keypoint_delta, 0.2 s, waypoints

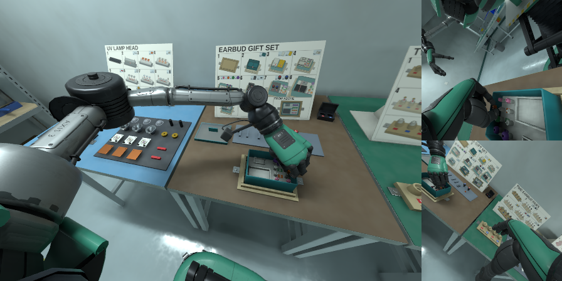R 471 188 -42, 0 100 0, 15 0 99, 96, tips 15 -12 123, 21 106 124, 4 106 125, -13 107 122, -28 104 102. L 191 357 208, 39 92 0, -38 17 91, 1, tips 15 -35 124, 16 -58 125, 6 -44 73, -10 -40 64, -21 -39 58. Base. Camera 422, -6 72 69, 100 8 0

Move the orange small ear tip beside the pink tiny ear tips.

R500500500t500500500i500500500m500500500r500500500l500500500 L499505500501499496498500504t500499500i500500500m500500500r500500500l500500500 B500500500
